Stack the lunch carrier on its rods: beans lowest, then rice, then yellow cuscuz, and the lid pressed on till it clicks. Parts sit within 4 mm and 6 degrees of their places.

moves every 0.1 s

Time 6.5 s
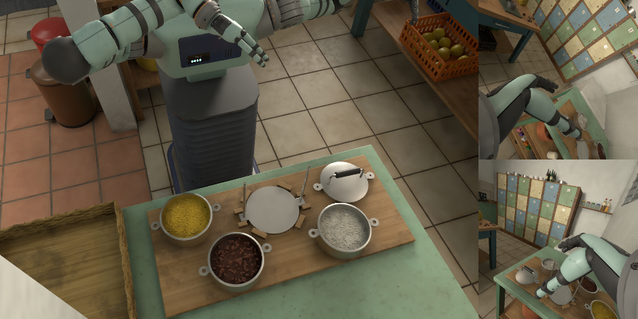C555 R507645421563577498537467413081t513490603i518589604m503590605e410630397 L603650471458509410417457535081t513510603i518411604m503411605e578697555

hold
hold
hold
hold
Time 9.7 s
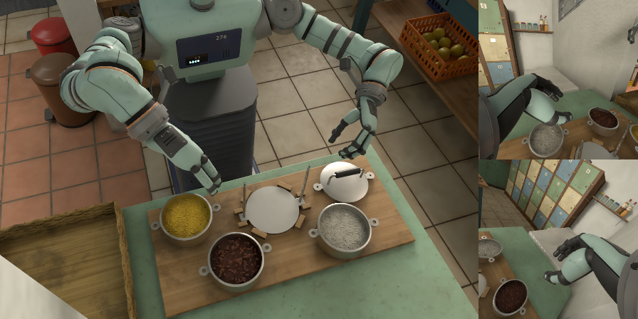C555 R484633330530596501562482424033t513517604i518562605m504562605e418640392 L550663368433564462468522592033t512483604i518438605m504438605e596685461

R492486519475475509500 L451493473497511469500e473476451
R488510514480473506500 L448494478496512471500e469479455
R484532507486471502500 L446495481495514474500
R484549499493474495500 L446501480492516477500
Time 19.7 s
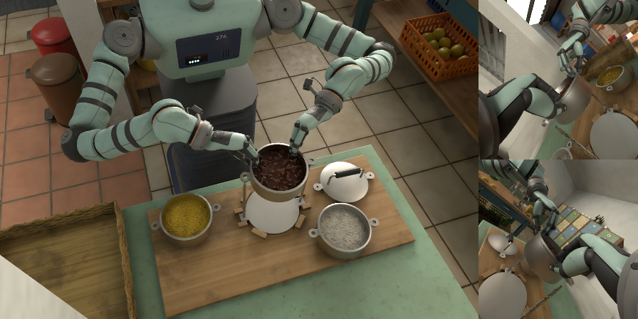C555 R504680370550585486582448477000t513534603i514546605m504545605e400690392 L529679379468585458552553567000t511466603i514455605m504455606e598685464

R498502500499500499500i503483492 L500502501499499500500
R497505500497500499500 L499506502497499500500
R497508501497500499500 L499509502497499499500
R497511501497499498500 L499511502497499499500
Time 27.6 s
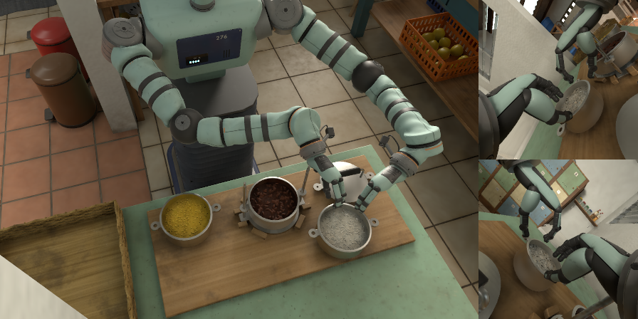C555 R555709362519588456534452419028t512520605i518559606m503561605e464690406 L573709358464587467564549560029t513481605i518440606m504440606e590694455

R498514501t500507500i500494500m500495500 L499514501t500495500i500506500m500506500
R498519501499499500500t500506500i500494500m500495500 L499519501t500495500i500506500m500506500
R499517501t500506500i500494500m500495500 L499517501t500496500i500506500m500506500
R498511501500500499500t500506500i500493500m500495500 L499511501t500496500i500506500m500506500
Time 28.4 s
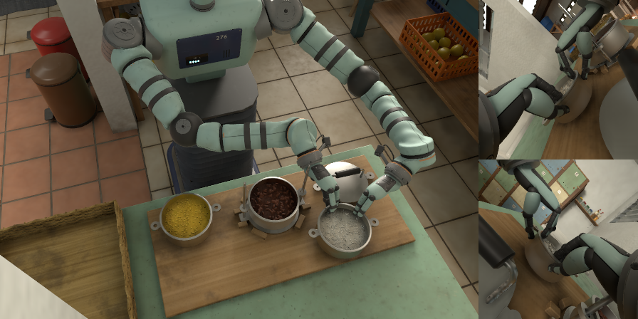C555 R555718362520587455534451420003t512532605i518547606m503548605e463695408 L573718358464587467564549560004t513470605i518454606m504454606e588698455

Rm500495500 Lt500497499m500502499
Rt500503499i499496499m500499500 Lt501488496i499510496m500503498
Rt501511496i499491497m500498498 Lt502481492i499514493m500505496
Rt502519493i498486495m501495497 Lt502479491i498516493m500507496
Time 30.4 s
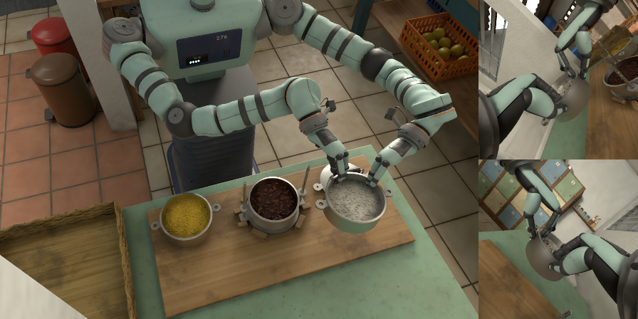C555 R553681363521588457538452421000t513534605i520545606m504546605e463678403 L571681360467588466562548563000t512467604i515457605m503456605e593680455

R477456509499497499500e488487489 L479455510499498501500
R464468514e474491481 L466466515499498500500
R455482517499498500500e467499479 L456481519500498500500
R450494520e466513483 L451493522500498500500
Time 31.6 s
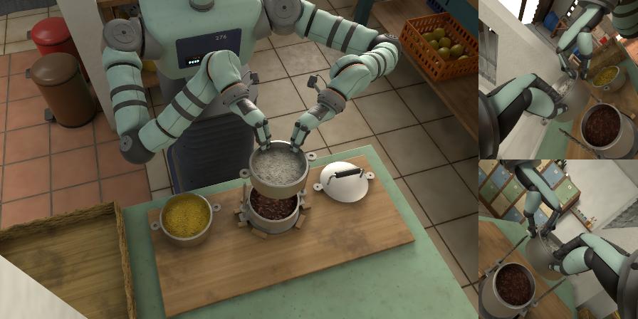C555 R511678379524587457542451424000t514535605i520546606m504546605e434694393 L530678378469588464557548566000t513467604i515456605m503456605e598677463

R499505502 L500505502
R498500502
Li502516493
hold
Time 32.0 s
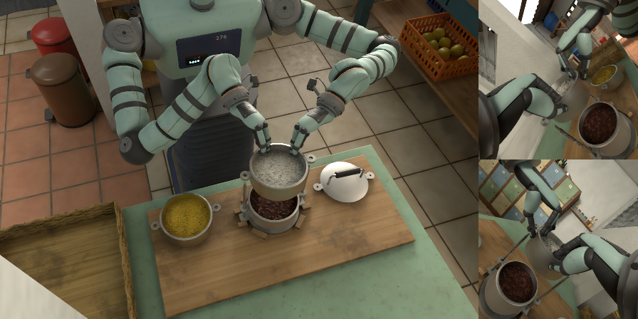C555 R511680380524587457543451424000t514535605i520545606m504546605e433695393 L530680378468588464557548566000t512467604i515456605m503456605e598678463

L500498500
R499499501502500500500 L500500500501500500500i499514494
R499501500504500500500 L499502500503500500500
R500504500505500500500 L499504499505501501500t499481491i497512494
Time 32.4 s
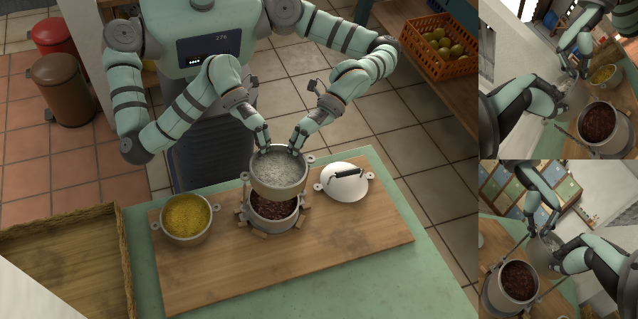C555 R511681380524588459543453423000t513535605i520545606m504546605e434695393 L530681378468588465557547567000t514468604i522457606m503457605e598678463

R499506500505501500500 L499507499505501501500i493509496m500505497
R499510500 L499511500
R499513501501500500500 L499513501501500500500t501482492i498514494
R499512502 L499512501i499516493m501507496
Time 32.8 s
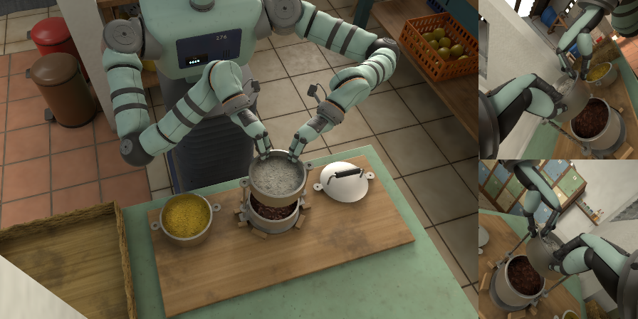C555 R511686379523591464542458420000t513535605i520545606m504546605e433698394 L530685377467590471557543570000t512466603i517455606m503455605e598680462

R499509502 L499510501
R498504502
L499500501i498514493
R499498501
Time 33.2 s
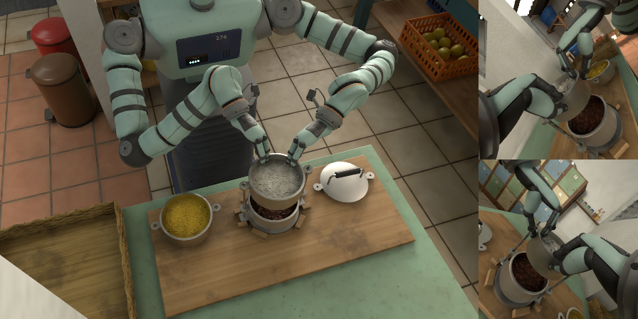C555 R511690379523591465542458420000t513535605i520545606m504546605e432700395 L530689377467590471557543570000t513467604i519456606m503456605e598682463

hold
Li496512494
R499501501 L499501502
R499506501 L499506501500500500500
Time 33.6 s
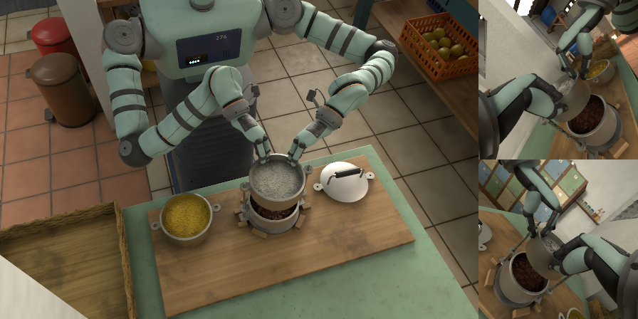C555 R512690379523591465542458420000t513535605i520545606m504546605e431700395 L530690378467590471557543570000t512467603i516456605m503456605e598682463

R498513501501499500500 L499513501501500500500i500515493
R498520501e489507501 L499520501
R499521501e489507502 L499521501
R499518501e491507503 L499518501
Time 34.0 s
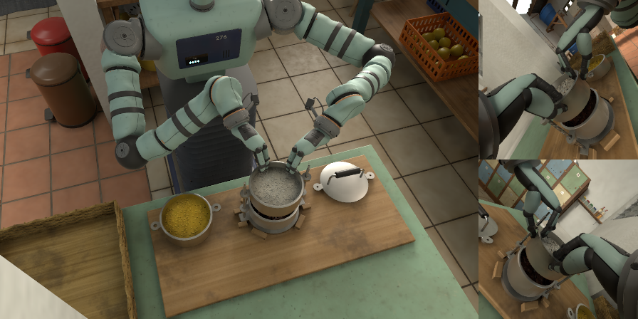C555 R512698379523591466543459419000t513535605i520545606m504546605e428704396 L530698377467590472557542570000t512467604i517456605m503456605e597687464

R499513502e493505502 L499513502500500500500
R498508502 L499508502
R498502501 L499503501
R499499501500500500500
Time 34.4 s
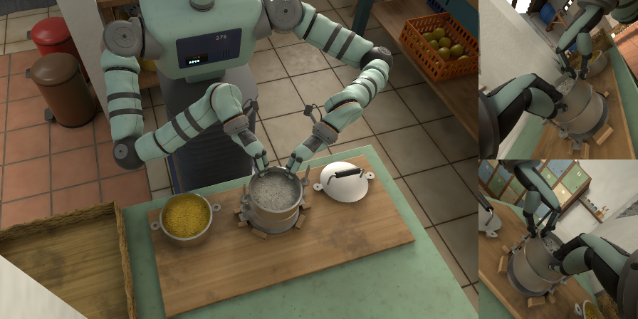C555 R512703379523591466543459419000t513534605i520545606m504546605e426705396 L530704378467590473557542570000t513467604i518456605m503456605e597690465

L499498501
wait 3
Rt502511496i497491497m500496498 Lt501491496i499507497m500503498
R499498501500500500500t500499500i500499500m500499500 L499498501500500499500t500499500i500501500m500501500
Ri500501500m500501500 Lt500501500i500499500m500499500
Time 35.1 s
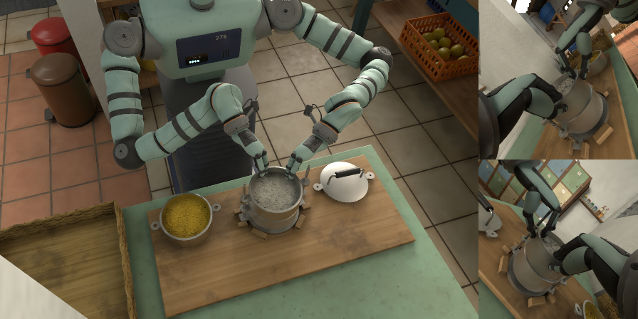C555 R512703379523591467543460419000t513533605i520546606m504546605e426705396 L530704378468591473557542571000t513468604i517455605m503455605e597689465

R498497501t500499500i501501500m500502500 L499497501500500500500t500502500i500499500m500498500
R498493501t500499499i500502499m500503499 L499493501t500502500i500498500m500498500
R498487501t500498499i500502499m500503499 L498487501t500502500i500498500m500497500
R494478502499499499500t500491499i500508499m500508500 L495478502t500509500i500490499m500491500
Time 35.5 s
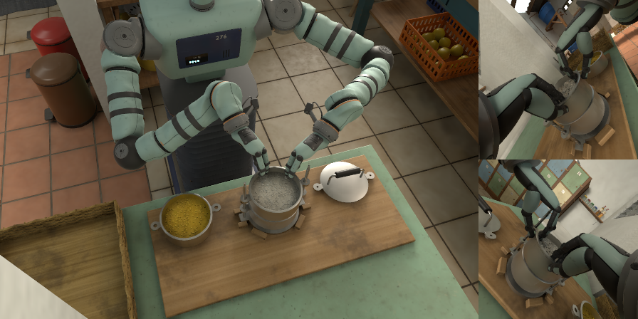C555 R511701379523591466543460419004t513531604i520548606m504549605e427705396 L530701378468591473557542571005t513470604i517453606m503453605e597688465

R487473505499497499500t500487500i499513500m500513501 L490472505499499500500t500514501i500485500m500486500
R470483509499492500500t500486500i499513500m500512500 L474482512498496500500m500487500
R455498512498489499500t500491500i498508500m500507500e445504499 L458497519498494499500t500507500
R447505513498487499500e431506506 L451504521498494499500
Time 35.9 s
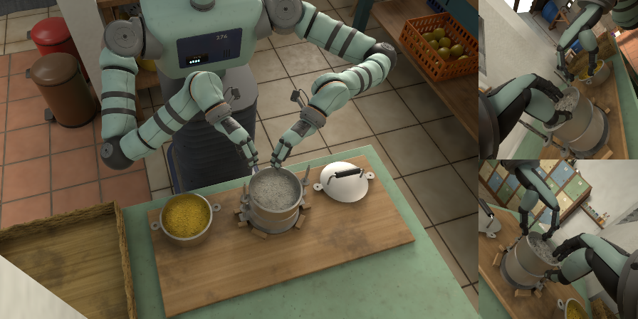C555 R500695383528590467550457425031t513518604i519561606m504562605e415704395 L520695382470590469554543573031t512483605i517439606m503439605e597684461

R446507512498487499500 L451505520498494500500
R451508507498488500500 L455505515498493500500
R458508501498488500500e444519534 L458506509498493500500
R459509492498488500500e463541548 L458508500498494500500
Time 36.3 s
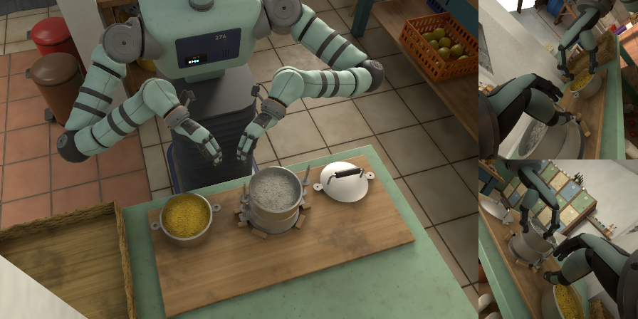C555 R479698386535589470564454438033t513516604i518562605m504562605e386709406 L500698388474589463546545576033t512483604i517438606m503438605e587692450

R457512481498489500500e463532549 L457510490498494500500
R458514472498490499500e461510540 L457512481498494500500
R461513465498490499500e469499528 L460513473498494499500
R466511465498492500500e480496517 L466512471498495499500
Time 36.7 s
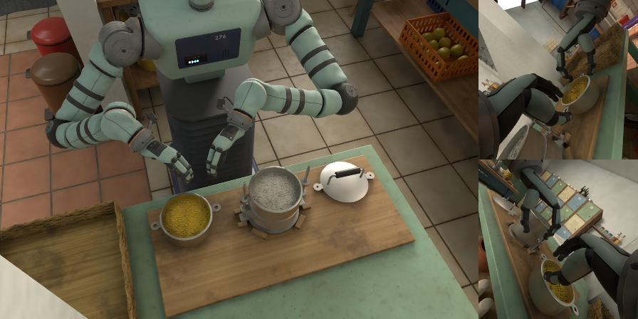C555 R463704376540588474572453449033t513516604i518562605m504562605e370716423 L483703382477588459540547579033t512483604i517438606m503438605e568700437

R472509469498493500500 L473510473498496500500
R480507477498495500500 L481507480499497500500
R488504486498497500500 L489504488499498500500
R494501494 L495502494
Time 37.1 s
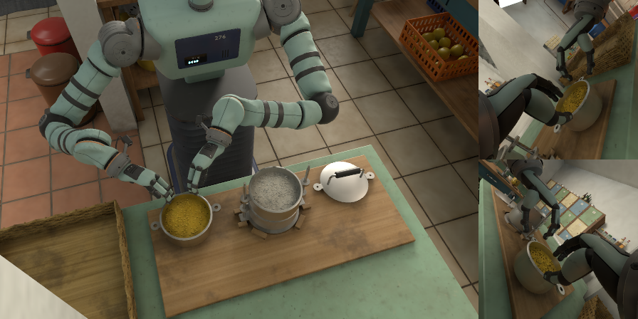C555 R451708363543587476576451457033t513516604i518562605m504562605e366715427 L471707371481588456536548580033t512483604i517438606m503438605e556702432

L499500498
hold
hold
hold
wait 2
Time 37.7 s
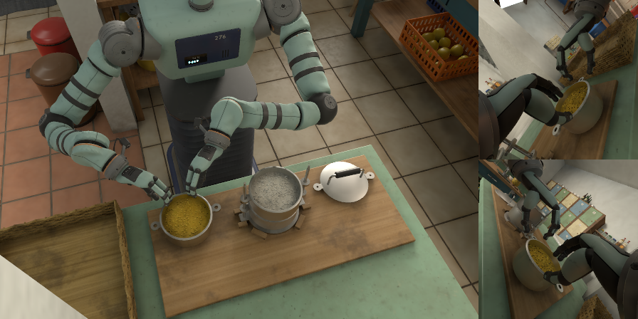C555 R450708363543587476576451458033t513516604i518562605m504562605e366715427 L471708370480588456536548580033t512483604i517438606m503438605e555702432

R503499502500499500500 L502498501
L503498501
hold
R501498501
hold
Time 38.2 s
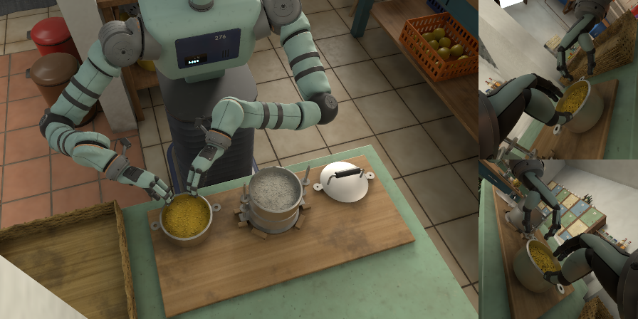C555 R451708363543587476576451458033t513516604i518562605m504562605e367715426 L471708370480588456536548580033t512483604i517438606m503438605e556702432

Ri500499500 Li500502500m500501500
R500501501t500505500i500494500m500495500 L501501502t500495500i500506499m500505500
R500505501500500501500 L501506502
R501511502i500494500m500495500 L500513501i500506500m500505500
R501517502500501501500t500504500i500494500m500495500 L500519501t500497500m500505500
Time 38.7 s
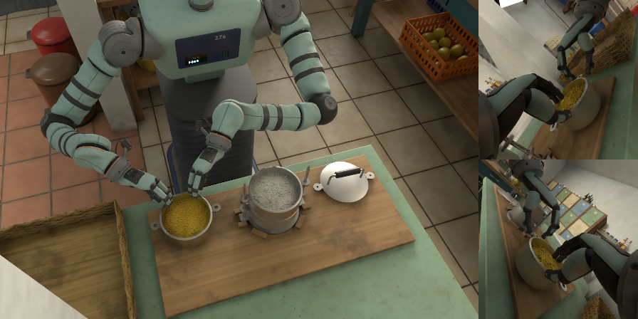C555 R451712363543587477577451458024t513520604i518556606m504558605e367716428 L471711370480588456536548580023t513479604i517444605m503442605e556704433

R500517501i500494500m500495500 L500518501499499500500t500497500i500504500m500505500
R500513501t500503500i500494500m500495500 L500513501t500497500i500505500m500505500
R500506501t500504500i500494500m500495500 L501507502t500496500i500505500m500505500
Ri500494500m500495500 Li500505500m500505500
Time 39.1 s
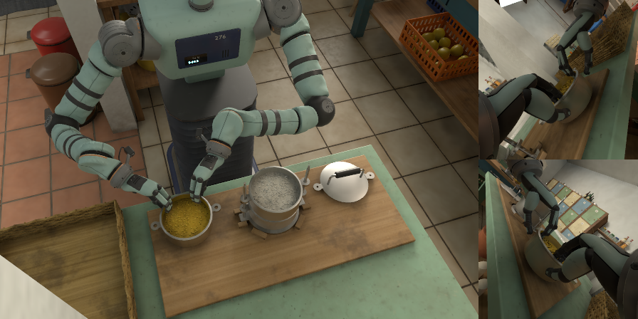C555 R451718363542588476577452458014t513524604i518549606m504552605e368719430 L471718370481587455535549580015t513476604i517449605m503448605e556708435

Rt500504500i500494500m500495500 L500499501t500496500i500506500m500505500
Rt499504500i500495500m500495500 Lt500496500i500506500m500505500
Rt499504500i499499499m500495500 Lt500496500i500506500m500506500
Rt500504500i499499499m500495500 Lt500496500i500501499m500504499
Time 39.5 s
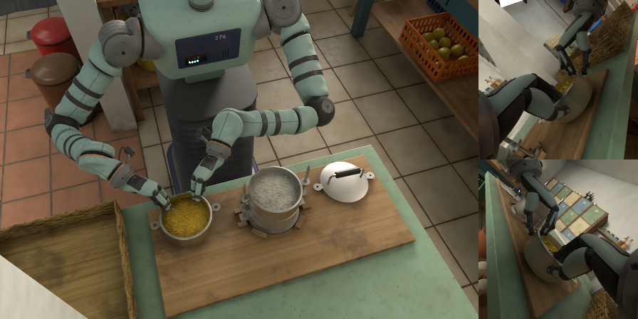C555 R451718363542588476577452458006t513528604i518547607m504546606e368719430 L471718370481587455535549580005t513472604i518454606m503454606e555708435

Ri499499498m500499499 Lt500499500i500502499m500501499
Rt501507497i499489496m500498498 Lt500493498i499510496m501503498
Rt501514495i499484494m500495497 Lt501485495i499515494m501505498
Rt502519492i499483493m500492495 Lt502479491i499517492m501506497
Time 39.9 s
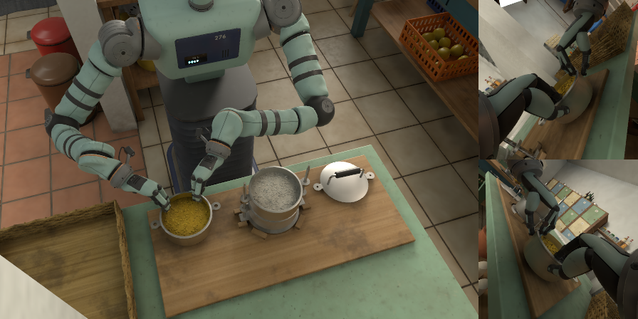C555 R451718363542588476577452457002t513530604i518544606m504546605e368719430 L471718370481587455535549580004t513472605i518456606m504456605e555708435

Rt501518493m500492496 Li499515493
Ri498486494 Li499512494m500504498
Rm500494497 Lt502481492m500505497
Lt502482493i502512495m500506497
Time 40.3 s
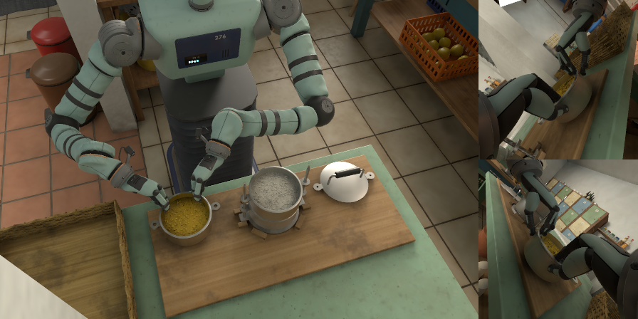C555 R451718363542588477577452457001t513530604i516543605m503544605e368719430 L471718370481588456535548580000t513469604i514458605m504456605e555708435

R500499501
hold
hold
R500496500 L502496501
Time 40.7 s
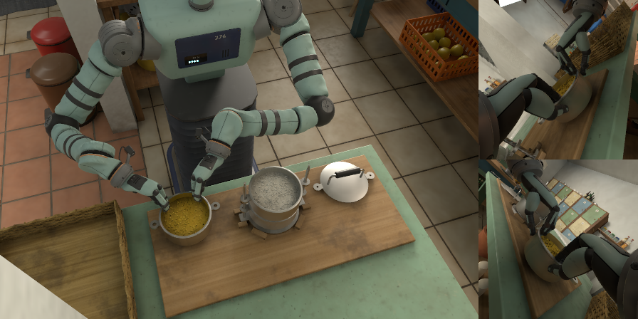C555 R451718363542588477577452457001t513530604i515543605m503544605e368719430 L471718370481588456535548580000t513469604i515457605m504456605e555708435

R500491500e502500497 L502491501
R500482501 L502482501
R500472502t501519492 L502472502
R501462502 L503462502e502479490
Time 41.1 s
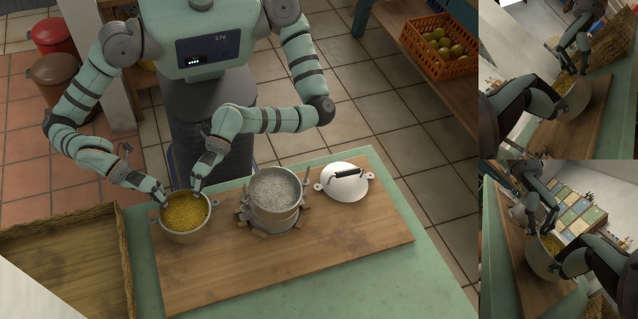C555 R451712363542588477577452457000t512530604i515542605m503544605e367716427 L471712370481588456535548580000t513469604i515457605m504456605e555705433

R502453502 L504453502500501501500e503472488
R504447502 L505448502e503470488
R506445503t500518493i501486494 L507446503e503468488
R507445503 L509445503t501483493i501513494
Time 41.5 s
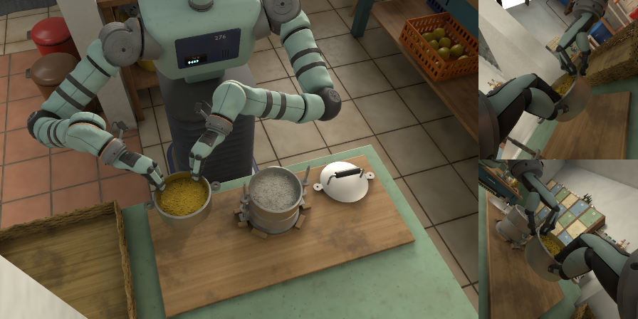C555 R452691363541588477577452457000t512530604i516543606m503544605e365702417 L473691370480588456536548580000t513469604i515457605m504456605e556692428

R508445504499501499500 L509445503499501500500
R515450506i497489495e511467477 L516450505
R526457508e521472473 L527458507t500482492i497508496
R539471509e528479472 L539472509
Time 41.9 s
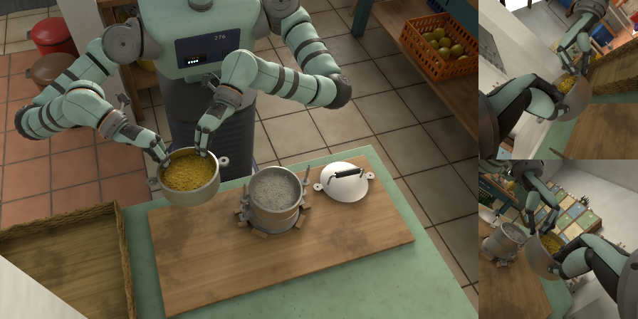C555 R459670365541588476576452456000t513530604i519542605m503544605e369686407 L480670371480587456536549580000t514470604i521459605m504456605e561678427

R548487510500501500500e534489473 L548488511
R552495512e539496474 L552496511500501500500
R552498513e543499476 L552499512i497511495
R551499513e545500479 L551499512
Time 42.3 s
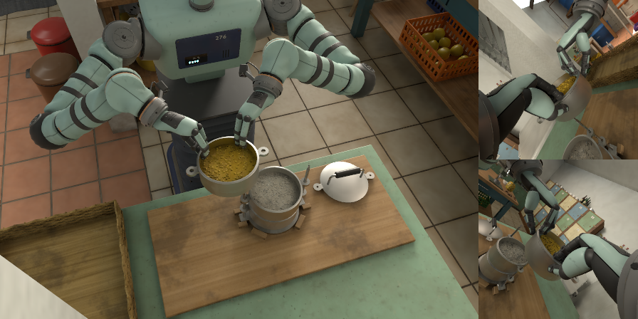C555 R478667368541588476576453455001t513530604i519542605m503544605e386682395 L499667375479587456537549579000t514469603i520457605m504456605e578680437

R551498513e547500483 L551499511
R547503512 L548503511
R542510511499500499500 L542510510
R529517508 L529518507
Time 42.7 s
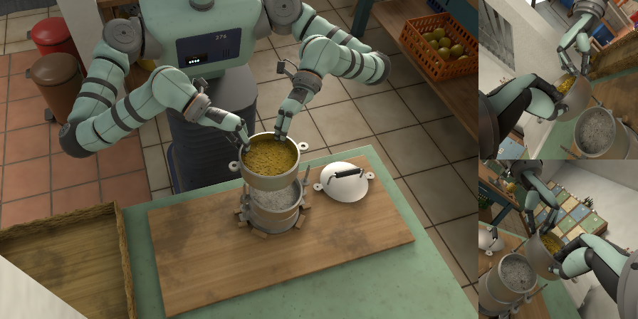C555 R502670373541588476576453455000t513531604i519543606m503545605e404682389 L523670380479587456537549579000t514469603i519457605m504455605e592683453

R513523504 L513523503e505523515
R502522501t499519492i498488495 L502521501
R498515501 L498514500
R498507502 L498506501
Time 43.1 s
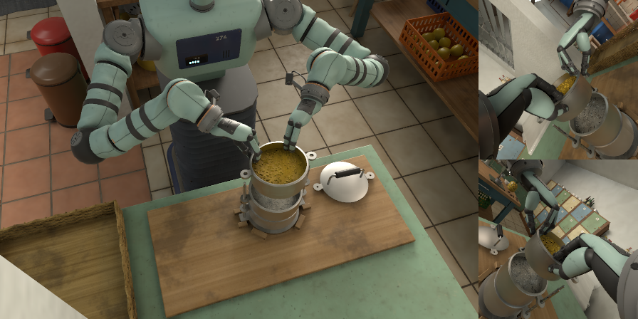C555 R506679373541588476576452455001t513531604i519543606m503545605e407689390 L527679380479587456537549579000t514469603i519457605m504455605e593691458

hold
hold
L500498501
hold
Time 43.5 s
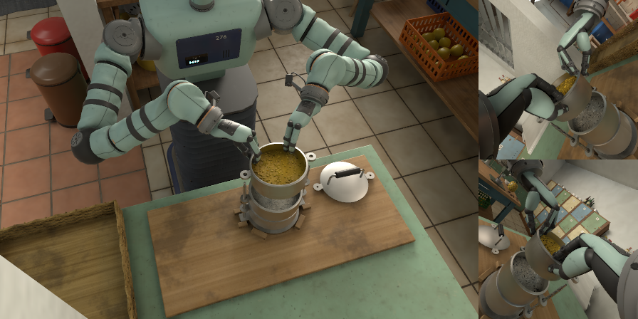C555 R506680374541588476576452455001t513530604i520543606m503545605e406690390 L527680380479587456537549579000t513469603i519457605m504455605e593691458

hold
hold
L498498501
L497498501
hold
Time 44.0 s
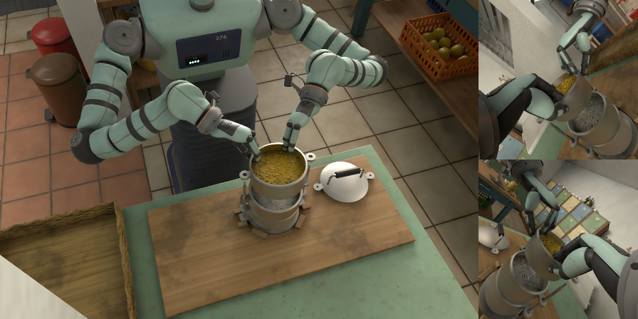C555 R506680374541588476576452455000t512530604i520542606m503544605e406690390 L527680380479587456537549579000t513469603i519458605m504456605e593691458

hold
hold
R500499501501500500500 L499499501501501501500
R500500500503500501500 L500500500503501502500
R500501499505500503500 L500502499506500503500
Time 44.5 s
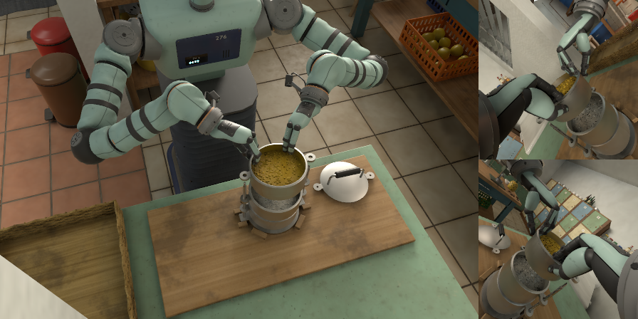C555 R506681373540589478576454454000t512530604i520542606m503544605e406690390 L527681380478588458537547580000t513469603i519458605m504456605e593691458

R500503499507500503500 L500504498508500503500
R500506500506500502500 L499507499506501502500
R500510500503500501500 L499509500503501502500t502482493
R500512501501500501500 L499512500502500501500
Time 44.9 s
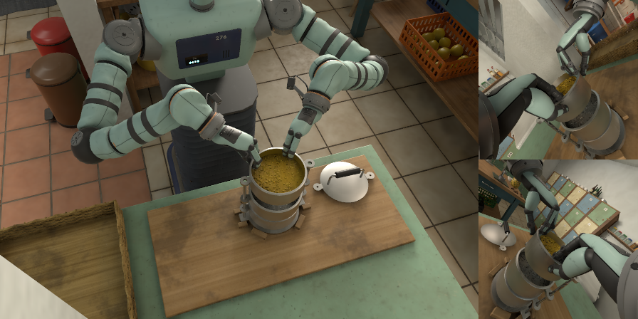C555 R506685373537592486577461450000t512530604i520542606m503544605e407689390 L527685379474591466536541584000t513469603i519458605m504456605e593691458

R499513501 L499513501
R499512502 L499511501
R499509502 L499509501
L499504501
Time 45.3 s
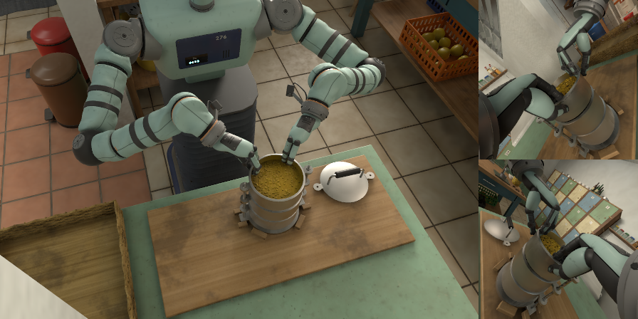C555 R506690373536592486578462450000t512530604i520542606m503544605e406693391 L527691379474591467536540584000t513469604i519458605m504456605e592695459

hold
L499498502
hold
Rt500515494i497490496m501495497 L499498501t501486495i498508497m500505498
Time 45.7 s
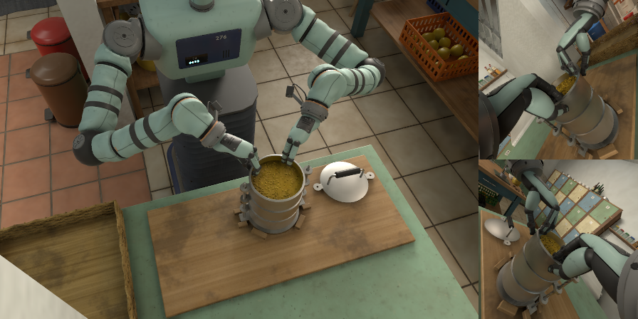C555 R506691373536592486578462450000t512530604i520542606m503544605e406693391 L527691379474591467536540584000t514469604i519458605m504456605e592695460

R500498501t500505498i499497499m500498499 Lt500495499i499503499m500502499
R500498501500500500500t500499500i500501500m500501500 Lt500501500i500499500m500499500
Rt500499500m500502500 Lt500501500m500499500
Rt500499500i500502501m500502500 L499497501t500501500i501498500m500498500
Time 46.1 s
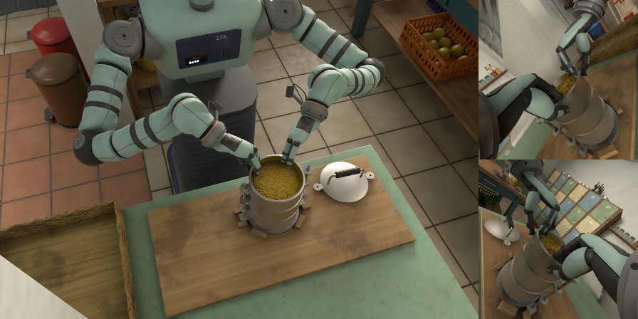C555 R506691373536592486578462450004t512528604i520544606m503546605e406693391 L527691379474591467536540584004t513472604i519456605m503455605e592695459

R499496501t500499500i500502501m500503500 L499494501t500502500i501498500m500497500
R499493501t500495500i500506500m500506500 L500488501t500505500i501492500m500493500
R499488501t500490500i500516500m500511500 L502478503500499501500t500511500i500486500m500487500
R499483501500500499500t501485500i500518499m500515500 L507473506501497502500t500516500i499482500m500484500
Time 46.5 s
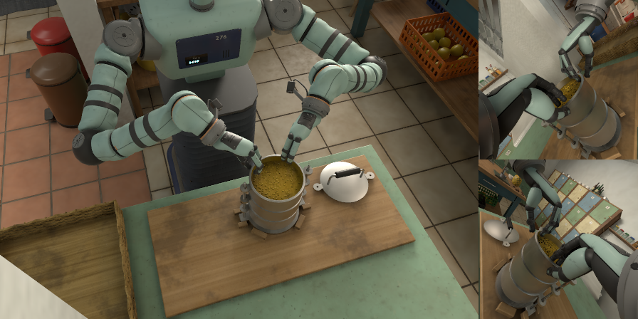C555 R506688373536592486578462450015t512523604i520550606m503552605e407691391 L527686380474591467535541585016t513477604i520449605m503448605e593691459

R497478504499500499500t501483500i499519499m500517500 L519484514502493505500t500515500i499483500m500484500e510493515
R494474508499499499500t500489500i498512499 L530499523503488508500t500509500i499489500e516503534
R490476516498497498500t500496500i498506499 L535506527504486509500t500503500e517503543
R484480523496496497500t500501500i499502500 L536508527505486509500e515502545
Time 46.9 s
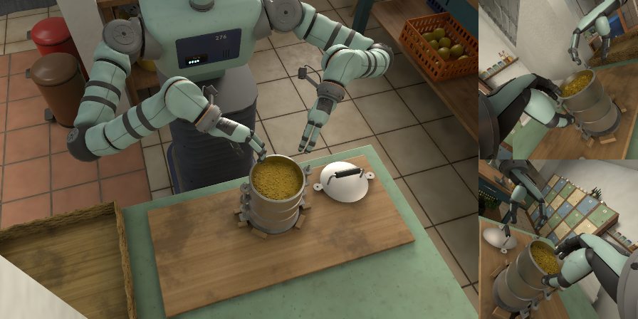C555 R504679376538591485578459452047t512509605i518568605m503568605e405685390 L539684388470589467517539590045t513490604i518432605m503432605e600690471

R479482525496496496500 L535510526505486509500
R477484524496495495500t500501500e480502505 L535512523505486509500
R474487519495494495500e476507508 L535514517505486509500
R472492511495494495500m501500500 L536518510505485509500
